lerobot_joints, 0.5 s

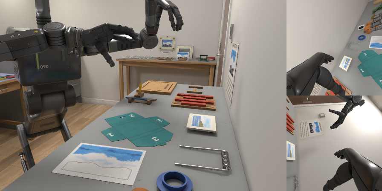R joints 92 28 -76 110 27 -33 22, 538 95 1121, 78 37 -51, -1 81 58, 96, tips 15 -12 123, 21 106 124, 4 106 125, -13 107 122, -28 104 102. L joints 104 63 -44 97 80 -111 27, 441 388 1203, 0 0 -100, -100 0 0, 96, tips 15 12 123, 21 -106 124, 4 -106 125, -13 -107 122, -28 -104 102. Torso joints 240. Base. Camera 1109 -300 1177, -73 62 -29, 64 77 0
{"right_j1.pos": 91.9, "right_j2.pos": 28.1, "right_j3.pos": -76.4, "right_j4.pos": 110.0, "right_j5.pos": 27.3, "right_j6.pos": -33.5, "right_j7.pos": 22.3, "right_grip.pos": 100, "right_thumb_x.pos": 15.0, "right_thumb_y.pos": -12.1, "right_thumb_z.pos": 123.1, "right_index_x.pos": 21.1, "right_index_y.pos": 105.7, "right_index_z.pos": 124.2, "right_middle_x.pos": 4.0, "right_middle_y.pos": 106.3, "right_middle_z.pos": 125.3, "right_ring_x.pos": -12.5, "right_ring_y.pos": 106.7, "right_ring_z.pos": 121.6, "right_little_x.pos": -28.2, "right_little_y.pos": 104.4, "right_little_z.pos": 102.2, "left_j1.pos": 104.2, "left_j2.pos": 63.4, "left_j3.pos": -44.1, "left_j4.pos": 96.9, "left_j5.pos": 79.6, "left_j6.pos": -111.4, "left_j7.pos": 26.5, "left_grip.pos": 100, "left_thumb_x.pos": 15.0, "left_thumb_y.pos": 12.0, "left_thumb_z.pos": 123.1, "left_index_x.pos": 21.1, "left_index_y.pos": -105.7, "left_index_z.pos": 124.2, "left_middle_x.pos": 4.0, "left_middle_y.pos": -106.2, "left_middle_z.pos": 125.3, "left_ring_x.pos": -12.6, "left_ring_y.pos": -106.9, "left_ring_z.pos": 121.5, "left_little_x.pos": -28.1, "left_little_y.pos": -104.4, "left_little_z.pos": 102.2, "t1.pos": 240.5, "forward.pos": 0.0, "left.pos": 0.0, "turn_left.pos": 0.0}

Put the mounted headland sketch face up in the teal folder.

{"right_j1.pos": 91.4, "right_j2.pos": 31.5, "right_j3.pos": -78.5, "right_j4.pos": 115.8, "right_j5.pos": 45.2, "right_j6.pos": -62.8, "right_j7.pos": 48.1, "right_grip.pos": 100, "right_thumb_x.pos": 14.9, "right_thumb_y.pos": -12.0, "right_thumb_z.pos": 123.1, "right_index_x.pos": 21.1, "right_index_y.pos": 105.6, "right_index_z.pos": 124.2, "right_middle_x.pos": 3.9, "right_middle_y.pos": 106.3, "right_middle_z.pos": 125.3, "right_ring_x.pos": -12.6, "right_ring_y.pos": 106.7, "right_ring_z.pos": 121.6, "right_little_x.pos": -28.2, "right_little_y.pos": 104.3, "right_little_z.pos": 102.2, "left_j1.pos": 104.0, "left_j2.pos": 63.5, "left_j3.pos": -44.1, "left_j4.pos": 97.0, "left_j5.pos": 79.6, "left_j6.pos": -111.2, "left_j7.pos": 26.5, "left_grip.pos": 100, "left_thumb_x.pos": 15.0, "left_thumb_y.pos": 12.0, "left_thumb_z.pos": 123.1, "left_index_x.pos": 21.1, "left_index_y.pos": -105.7, "left_index_z.pos": 124.2, "left_middle_x.pos": 4.0, "left_middle_y.pos": -106.2, "left_middle_z.pos": 125.3, "left_ring_x.pos": -12.6, "left_ring_y.pos": -106.9, "left_ring_z.pos": 121.5, "left_little_x.pos": -28.1, "left_little_y.pos": -104.4, "left_little_z.pos": 102.2, "t1.pos": 241.6, "forward.pos": 0.0, "left.pos": 0.0, "turn_left.pos": 0.0}
